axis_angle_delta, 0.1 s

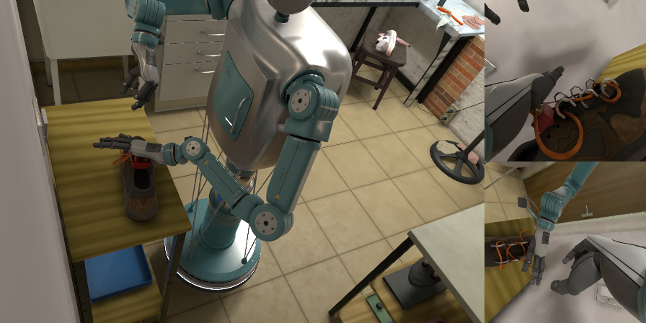R 415 -10 307, 55 10 -83, -24 97 -5, 28, tips 15 17 124, 15 76 126, 6 43 74. L 432 47 107, 46 -19 -87, -78 38 -50, 30, tips 56 -104 74, 27 -143 97, 4 -153 102. Base. Camera 604 781 1010, -42 -54 -73, -89 38 23

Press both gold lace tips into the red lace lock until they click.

right position: 0.1 0.0 0.0; gripper: 2.8; thumb: 0.0 0.0 0.0; index: 0.0 0.0 0.0; middle: 0.0 0.0 0.0
left position: 0.1 0.1 1.2; rotation: -0.70 -0.62 0.35 1.5; gripper: 2.9; thumb: 0.0 0.0 0.0; index: 0.0 0.0 0.0; middle: 0.0 0.0 0.0
base: 0.0 0.0 0.0
